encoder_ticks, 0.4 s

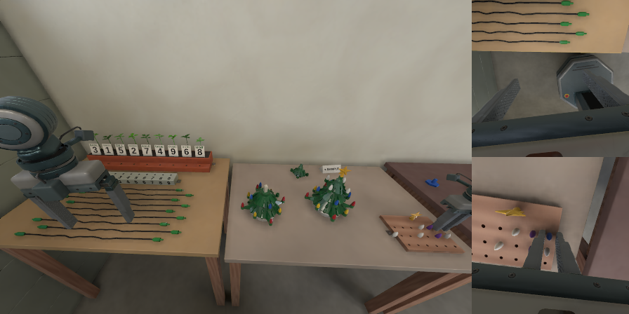R joints 93 84 -117 51 106 -71 -26, 393 -874 774, 0 0 -100, -16 -99 0, 22. L joints 137 59 -123 133 112 -82 66, 416 300 1014, 0 0 -100, 0 -100 0, 128. Torso joints 630. Base. Camera 141 -12 1372, 81 -10 -58, -12 -99 0
3102,3001,717,2633,3254,1236,1756,22,3604,2724,651,3567,3326,1116,2797,128,630,0,0,2048

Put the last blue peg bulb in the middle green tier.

3107,3005,719,2643,3246,1234,1765,22,3604,2724,651,3567,3326,1116,2797,128,630,0,0,2048
